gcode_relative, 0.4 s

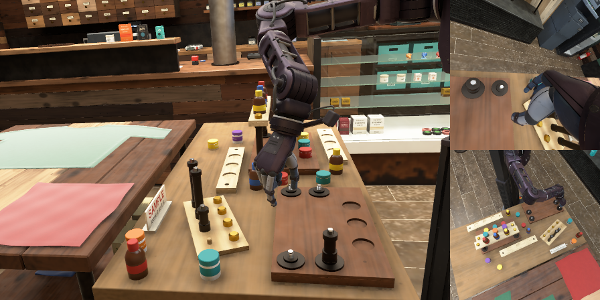R 482 -152 146, -23 -3 -97, 97 9 -24, 31, tips 12 10 104, 13 69 105, 6 36 62, -8 34 55, -18 33 50. Base. Camera 916 335 477, -50 -80 -34, -83 55 -7

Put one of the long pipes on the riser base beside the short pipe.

G91 G1 X24.9 Y-89.9 Z10.2 A0.4 B-5.0 C0.1 S30.5
